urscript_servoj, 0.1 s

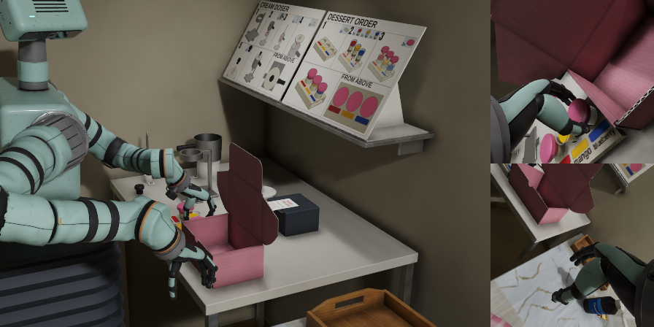R joints -65 68 39 140 78 -43 18, 223 -410 135, 0 0 -100, 97 23 0, 64, tips 12 1 105, 18 77 105, 3 77 105. L joints 46 24 -62 112 54 -124 113, 415 29 66, 1 12 -99, -100 5 0, 47, tips 12 -8 105, 18 -68 105, 3 -68 105. Torso joints 298. Base. Camera -151 -1417 765, 41 85 -33, 90 -44 1
servoj([-1.1421, 1.1904, 0.6845, 2.4451, 1.3623, -0.7477, 0.3172]) # right
rq_move(53) # right
set_thumb([0.012, 0.001, 0.105]) # right
set_index([0.018, 0.077, 0.105]) # right
set_middle([0.003, 0.077, 0.105]) # right
servoj([0.8114, 0.4108, -1.0809, 1.9479, 0.9494, -2.1639, 1.9776]) # left
rq_move(106) # left
set_thumb([0.012, -0.008, 0.105]) # left
set_index([0.018, -0.068, 0.105]) # left
set_middle([0.003, -0.068, 0.105]) # left
set_torso([0.298])
set_base([0.000, 0.000, 0.0000])

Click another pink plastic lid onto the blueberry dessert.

rq_move(54) # right
set_thumb([0.013, 0.001, 0.104]) # right
servoj([0.8114, 0.4104, -1.0815, 1.9472, 0.9485, -2.1624, 1.9775]) # left
rq_move(80) # left
set_thumb([0.012, -0.003, 0.105]) # left
set_index([0.018, -0.074, 0.105]) # left
set_middle([0.003, -0.074, 0.105]) # left
set_base([0.000, 0.000, 0.0004])
